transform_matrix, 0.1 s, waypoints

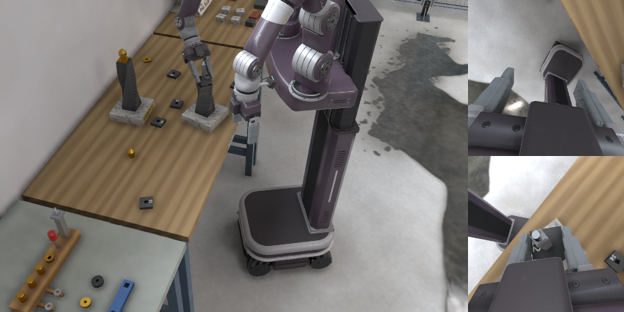R 385 -84 205, -25 63 -74, 93 37 0, 48. L 303 358 322, 1 0 -100, 29 -96 0, 94. Base. Camera 496 1361 1224, -11 -70 -71, -99 14 2
right matrix: -0.276 0.928 -0.249 0.385 0.683 0.372 0.629 -0.084 0.676 0.004 -0.737 0.205; gripper: 0.048
left matrix: 0.956 0.294 0.007 0.303 0.294 -0.956 0.001 0.358 0.007 0.001 -1.000 0.322; gripper: 0.094
base: 0.000 0.000 0.000

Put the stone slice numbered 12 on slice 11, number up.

right matrix: -0.278 0.929 -0.245 0.384 0.694 0.371 0.618 -0.084 0.664 0.002 -0.747 0.198; gripper: 0.065
left matrix: 0.957 0.288 0.009 0.302 0.288 -0.958 0.002 0.358 0.010 0.000 -1.000 0.322
base: 0.000 0.000 0.001
